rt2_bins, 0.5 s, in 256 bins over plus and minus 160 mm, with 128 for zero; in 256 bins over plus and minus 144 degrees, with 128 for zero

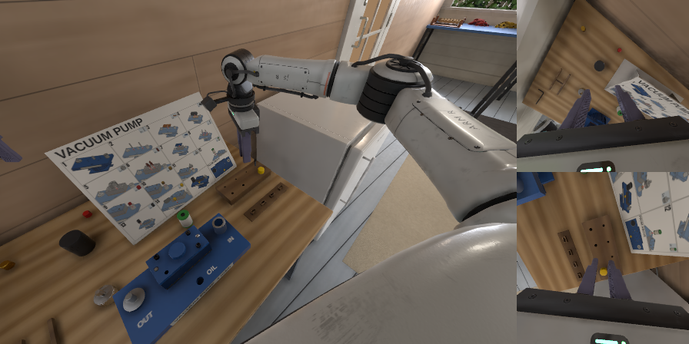R 574 -188 917, 0 0 -100, 100 -6 0, 22. L 540 282 1088, 0 0 -100, 91 -41 0, 54. Base. Camera 143 -34 1311, 63 -29 -72, -42 -91 0

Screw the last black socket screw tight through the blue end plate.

0 164 87 96 128 128 158 210 128 128 128 128 128 128 146 128 128 128
